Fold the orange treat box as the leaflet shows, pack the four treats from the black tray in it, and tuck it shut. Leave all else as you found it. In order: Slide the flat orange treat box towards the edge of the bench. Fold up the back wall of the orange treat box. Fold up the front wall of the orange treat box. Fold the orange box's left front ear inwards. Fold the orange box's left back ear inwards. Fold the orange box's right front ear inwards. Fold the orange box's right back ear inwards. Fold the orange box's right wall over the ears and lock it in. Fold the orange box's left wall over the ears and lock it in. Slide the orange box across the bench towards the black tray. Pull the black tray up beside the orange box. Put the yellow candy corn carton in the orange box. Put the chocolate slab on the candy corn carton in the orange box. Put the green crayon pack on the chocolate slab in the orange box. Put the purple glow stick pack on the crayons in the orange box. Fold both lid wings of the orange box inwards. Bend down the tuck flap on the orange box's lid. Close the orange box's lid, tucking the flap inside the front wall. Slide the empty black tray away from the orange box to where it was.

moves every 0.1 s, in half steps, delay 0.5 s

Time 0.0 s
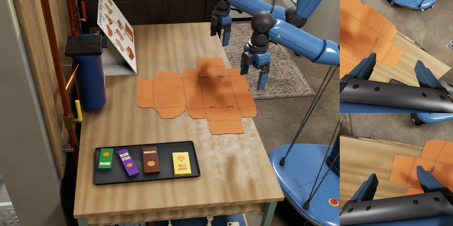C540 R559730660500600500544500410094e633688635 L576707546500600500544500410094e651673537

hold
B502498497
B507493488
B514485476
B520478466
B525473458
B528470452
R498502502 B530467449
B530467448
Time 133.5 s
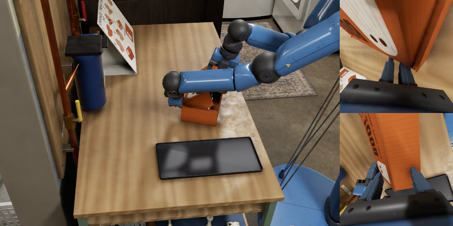C540 R543716555474596506594527478066e629684579 L511742560513581558482559421016e575666506

hold
hold
hold
R497504500
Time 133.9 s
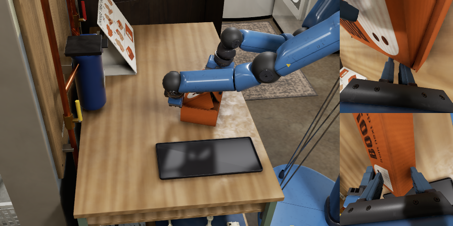C540 R539724556478597505595523478066e626683579 L511742560513581558482559421016e575666506

R496510501
R497518500501500504500
R500524500501500507500
R506526500503500511500
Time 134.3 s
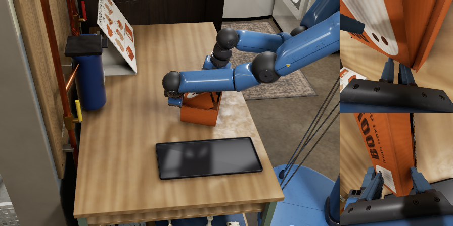C540 R537725556479598505595522478066e624682579 L511742560513581558482559421016e575665506

R509522497503500514500
R510516499503500514500
R510512499504500513500
R507506499
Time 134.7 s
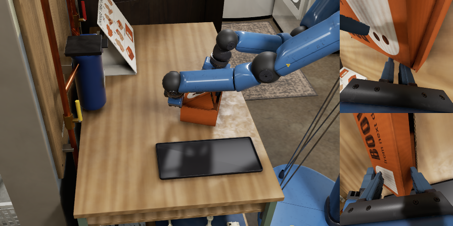C540 R537727556478597505595522478066e625682579 L511742560513581558482559421016e575665506

hold
hold
R507504499497500491506 L500500500500500500514
R511508497496500482500
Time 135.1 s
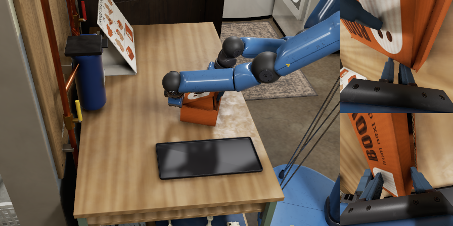C540 R539731556470595507593531478067e631685580 L511742560513581558482559421016e575666506

R514512497493500470500
R511514497492500463500
R509518497491500462500
R507518499492500466500
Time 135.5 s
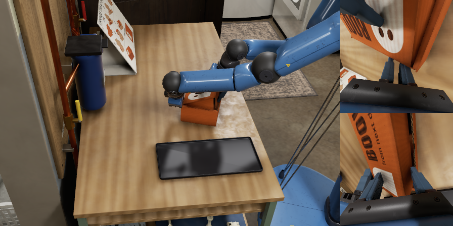C540 R539732556467594508592534478067e633686580 L511742560513581558482559421016e575666506

R503514500495500477500
hold
R504494501500500500500
R507480504501500507500 L500498500
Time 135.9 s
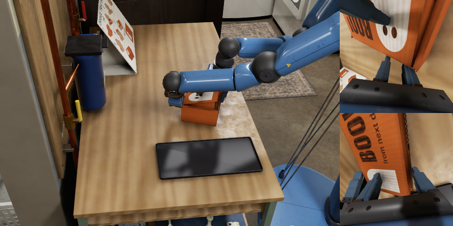C540 R542734556486599504596515477074e625682579 L512742560513581558482559421030e575666506

R511462514503502514500 L499496499
R519454529504504518500 L496494496
R533456554504506521500 L489486489
R543462576504510521500 L479476479
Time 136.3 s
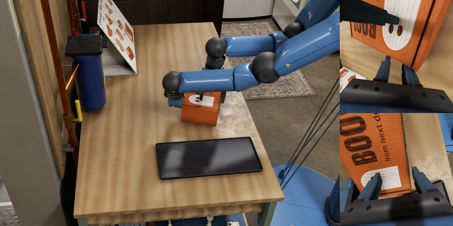C540 R542737555502600500597498477073e618678579 L511743560514581558482559421030e575666506

R547468588504512521500 L475470463499502501500
R550470591503512523500 L478466449497506503500
R550468591503512523500 L490466429496512504500
R547468588504512521500 L503468414494516506500
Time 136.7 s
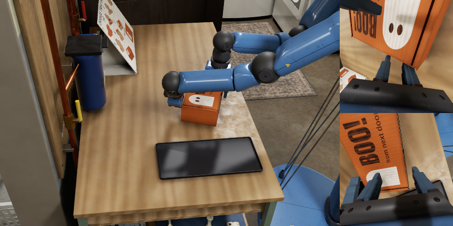C540 R545730559493600501597507476073e625683581 L511742559514581558482559421030e575665506

R539474571504510516500 L513470407493518510500
R528482551503506511500 L521472410491522511500
R514490528 L542484423489528514500
R504498510501502501500 L562496437487534518500
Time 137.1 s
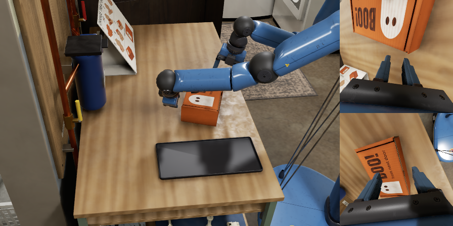C540 R555722577476597505592524468073e644690589 L506736551514581556480558421030e572664503

L578506449486536522500
L588510453484538527500
L594510456485540528500
L594510459484540527500
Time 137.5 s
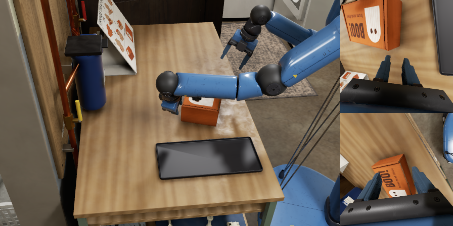C540 R564716593465593508586536463073e658693593 L508729532515585550465552422030e578670495

L595516460483540522500
L601522463481542518500
L607528466481542512500
L612532469480540508500
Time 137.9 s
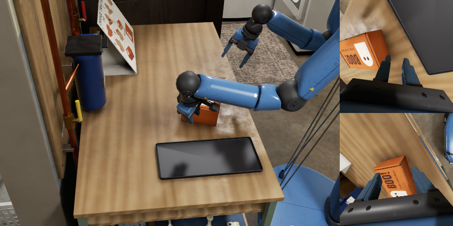C540 R564716594464593509585536462073e659693593 L524729519511592536437535430030e597683492

L614534470479540507500
L609534472480540505500
L588528476483532503500
L562520484486522503500
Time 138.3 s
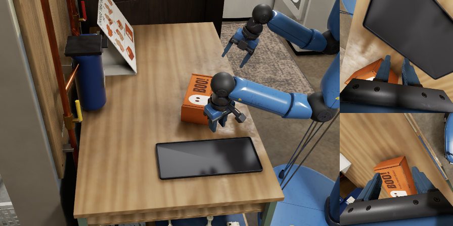C540 R564716594464593509585537462073e659693593 L545732510503597522414514451030e622692490

L531510492493512501500
L509502497
hold
hold
